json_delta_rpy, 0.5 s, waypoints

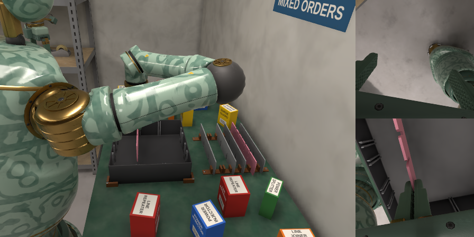R 369 -110 128, 0 0 -100, 75 -67 0, 2. L 339 461 232, 0 0 -100, 0 -100 0, 110. Base. Camera -82 -654 558, 67 56 -49, 66 -75 5

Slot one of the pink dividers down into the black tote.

{"right": {"position": {"x": 0.0, "y": -1.4, "z": -17.3}, "rotation": {"roll": -0.4, "pitch": 0.3, "yaw": 0.3}, "grip": 0.00}, "left": {"position": {"x": -0.1, "y": -0.1, "z": 0.1}}}
